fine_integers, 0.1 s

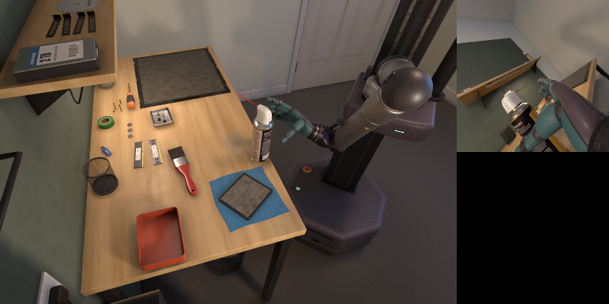R 359 -291 906, 77 -63 9, -61 -71 35, 96, tips 14 -24 118, 24 133 108, 4 111 125, -13 111 120, -29 107 101. Camera 1052 -80 1520, -60 -33 -73, -49 87 0
35920,-29060,90613,17150,-2763,16393,9600,1361,-2421,11787,2447,13264,10819,400,11133,12458,-1313,11127,12033,-2902,10677,10075

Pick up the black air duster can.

36961,-30344,90574,17659,-1662,17317,9600,1406,-2502,11788,2484,13301,10786,408,11086,12504,-1336,11150,12072,-2904,10695,10087
